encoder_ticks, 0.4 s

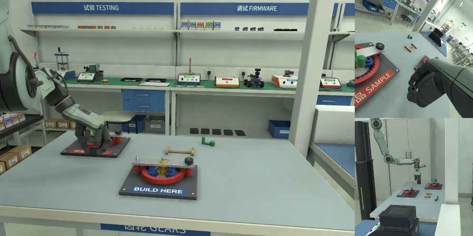R joints -21 9 79 -36 -95 99, 534 44 67, 0 1 -100, 19 -98 -1, 18, tips 19 37 148, 31 74 150, 8 75 149, -13 51 68. Torso joints 827. Base. Camera -221 -302 415, 96 8 -29, 9 -100 2
1808,2152,2948,1638,971,3178,18,19,37,148,31,74,150,8,75,149,-13,51,68,827,0,0,2048

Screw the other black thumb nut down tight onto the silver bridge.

1949,2014,3166,1649,1102,2867,3,22,58,141,29,61,146,8,65,145,-13,52,67,827,0,0,2048
